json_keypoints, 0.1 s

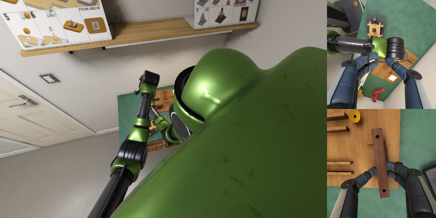R 503 -493 904, -11 -25 -96, -74 67 -9, 18, tips 0 -17 145, 12 17 147, -12 18 146. L 434 -375 1202, -1 0 -100, 94 -33 -1, 16, tips 0 17 146, 12 -16 146, -12 -16 147. Base. Head -54 57. Camera 76 -60 1801, 32 -43 -84, -81 -59 0
{"right": {"points": [516.1, -463.1, 1019.4, 516.4, -505.7, 905.6, 488.7, -480.6, 902.4], "thumb": [0.0, -17.0, 145.3], "index": [11.5, 17.2, 146.7], "middle": [-11.5, 18.1, 146.0]}, "left": {"points": [435.4, -375.0, 1321.6, 451.5, -380.9, 1201.5, 417.1, -368.9, 1201.8], "thumb": [0.0, 17.4, 145.9], "index": [11.5, -16.0, 146.4], "middle": [-11.5, -16.2, 146.6]}, "base": [0.0, 0.0, 0.000], "head": [-0.936, 1.003]}

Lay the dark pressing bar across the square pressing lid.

{"right": {"points": [488.9, -403.0, 1027.3, 513.7, -443.6, 916.6, 496.0, -431.7, 910.5], "thumb": [0.0, -8.8, 142.3], "index": [11.5, 9.0, 143.9], "middle": [-11.5, 11.8, 144.1]}, "left": {"points": [434.8, -374.7, 1321.8, 451.4, -380.8, 1201.7, 416.4, -368.5, 1201.9], "thumb": [0.0, 16.7, 145.9], "index": [11.5, -16.3, 146.5], "middle": [-11.5, -16.5, 146.6]}, "base": [-0.1, 0.1, 0.000]}
